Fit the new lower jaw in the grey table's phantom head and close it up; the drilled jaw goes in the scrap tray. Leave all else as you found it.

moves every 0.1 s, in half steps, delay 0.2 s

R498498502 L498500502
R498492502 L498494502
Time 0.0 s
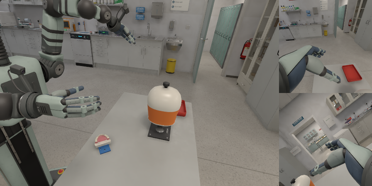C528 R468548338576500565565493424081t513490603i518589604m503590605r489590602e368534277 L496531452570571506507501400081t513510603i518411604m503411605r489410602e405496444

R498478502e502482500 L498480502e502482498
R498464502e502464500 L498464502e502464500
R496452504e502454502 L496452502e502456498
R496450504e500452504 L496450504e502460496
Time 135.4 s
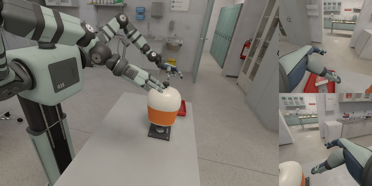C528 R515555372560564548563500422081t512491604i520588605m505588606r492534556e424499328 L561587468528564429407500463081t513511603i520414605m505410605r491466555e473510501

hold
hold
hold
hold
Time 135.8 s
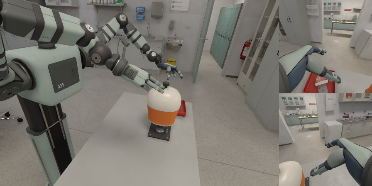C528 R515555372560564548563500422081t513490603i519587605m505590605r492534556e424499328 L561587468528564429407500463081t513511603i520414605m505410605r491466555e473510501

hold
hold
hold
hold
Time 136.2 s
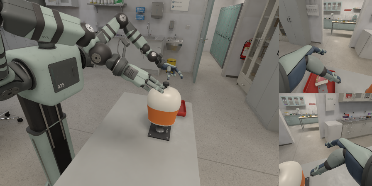C528 R515555372560564548563500422081t513489603i519587605m505590605r492534556e424499328 L561587468528564429407500463081t513511603i520414605m505410605r491466555e473510501

hold
hold
hold
hold
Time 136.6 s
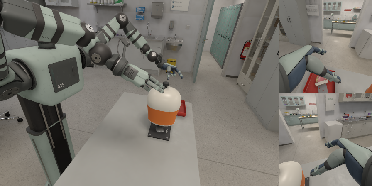C528 R515555372560564548563500422081t513489603i519587605m505590605r492534556e424499328 L561587468528564429407500463081t513511603i520414605m505410605r491466555e473510501

done
